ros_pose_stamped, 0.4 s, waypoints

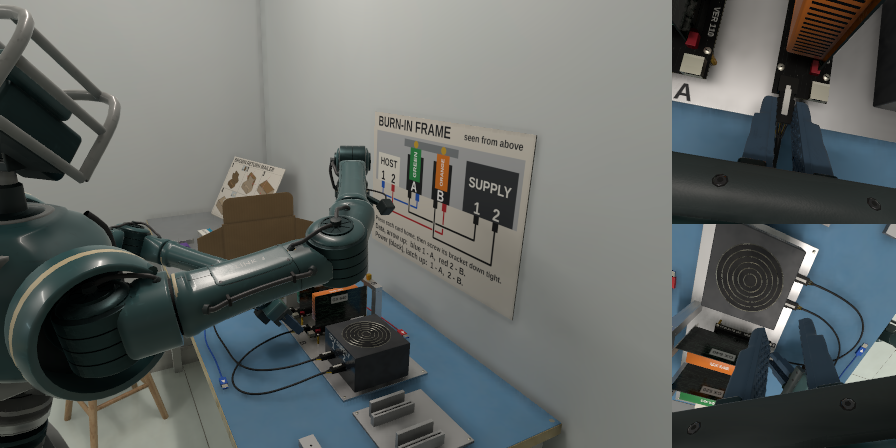R 564 -162 290, 0 -1 -100, -97 -26 1, 26. L 580 36 48, 58 -22 -78, -35 -94 0, 14. Base. Camera -122 -772 669, 69 66 -31, 69 -72 0
right_pose: {position: {x: 0.5643, y: -0.1621, z: 0.2899}, orientation: {x: 0.793, y: -0.609, z: 0.001, w: 0.006}}
right_gripper: {position: 0.0260}
left_pose: {position: {x: 0.5800, y: 0.0363, z: 0.0485}, orientation: {x: 0.929, y: -0.165, z: 0.325, w: 0.060}}
left_gripper: {position: 0.0138}
base: {forward: 0.0000, left: 0.0000, turn_left: 0.000}

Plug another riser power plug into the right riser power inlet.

right_pose: {position: {x: 0.5655, y: -0.1626, z: 0.2889}, orientation: {x: 0.793, y: -0.609, z: 0.000, w: 0.006}}
left_pose: {position: {x: 0.5909, y: 0.0320, z: 0.0484}, orientation: {x: 0.928, y: -0.165, z: 0.330, w: 0.061}}
left_gripper: {position: 0.0000}
